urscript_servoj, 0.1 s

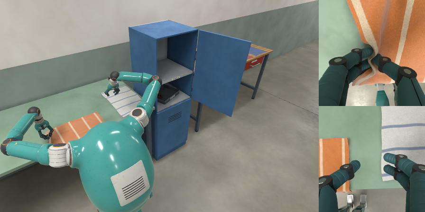R joints 116 86 -78 108 -94 73 -39, 583 -289 1018, 47 0 -88, -1 -100 -1, 40, tips 0 -29 145, 12 28 146, -12 28 147. L joints 88 61 -56 82 -93 90 -50, 580 245 854, 0 -9 -100, 1 -100 9, 0, tips 0 9 146, 12 -6 147, -12 -7 147. Torso joints 409. Base. Camera -774 266 1908, 64 -50 -58, -61 -79 0
servoj([2.0227, 1.5024, -1.3690, 1.8825, -1.6472, 1.2828, -0.6778]) # right
rq_move(174) # right
set_thumb([0.000, -0.029, 0.145]) # right
set_index([0.012, 0.028, 0.146]) # right
set_middle([-0.012, 0.028, 0.147]) # right
servoj([1.5418, 1.0712, -0.9835, 1.4390, -1.6189, 1.5743, -0.8740]) # left
rq_move(255) # left
set_thumb([0.000, 0.009, 0.146]) # left
set_index([0.012, -0.006, 0.147]) # left
set_middle([-0.012, -0.007, 0.147]) # left
set_torso([0.409])
set_base([0.000, 0.000, 0.0000])

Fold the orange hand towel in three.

set_thumb([0.000, -0.030, 0.145]) # right
set_middle([-0.012, 0.028, 0.146]) # right
servoj([1.5831, 1.0550, -0.9911, 1.4425, -1.6233, 1.6180, -0.8420]) # left
set_thumb([0.000, -0.023, 0.126]) # left
set_index([0.012, 0.018, 0.133]) # left
set_middle([-0.012, 0.017, 0.133]) # left
